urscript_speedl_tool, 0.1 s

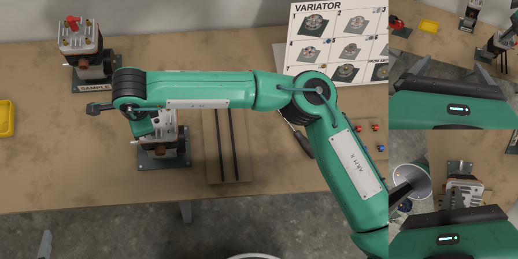R -135 863 342, -1 100 -1, -31 0 95, 9. L -354 751 54, -16 64 76, 98 1 20, 110. Base. Camera 1113, -1 93 37, 100 1 0

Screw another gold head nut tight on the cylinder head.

speedl(in_tool([0.000, 0.000, 0.000, -0.02, -0.01, 2.18]), a=5) # right
rq_move(255) # right
speedl(in_tool([0.000, 0.000, 0.000, 0.00, 0.00, 0.00]), a=5) # left
rq_move(0) # left
set_base([0.000, 0.000, 0.00])
